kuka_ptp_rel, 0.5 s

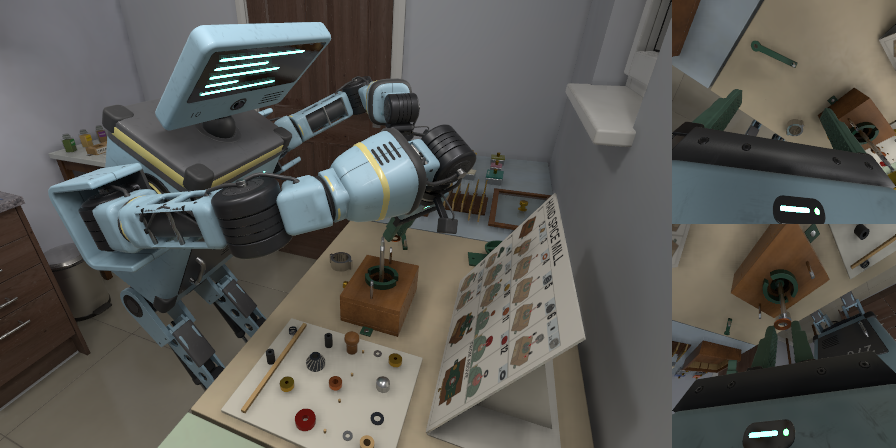R joints 132 7 -89 54 127 -105 83, 538 -13 207, -42 24 -88, -49 -87 0, 21. L joints 151 52 -107 111 110 -91 86, 464 259 182, 0 -1 -100, 50 -87 1, 110. Torso joints 373. Base. Camera 704 -645 577, -37 80 -48, 91 41 -3

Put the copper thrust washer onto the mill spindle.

R: PTP_REL {A1 0.10, A2 2.15, A3 -0.84, A4 9.46, A5 1.09, A6 5.05, A7 5.37}
R: GRIP(12.9)
L: PTP_REL {A1 0.07, A2 -0.06, A3 0.05, A4 -0.13, A5 0.06, A6 -0.08, A7 -0.05}
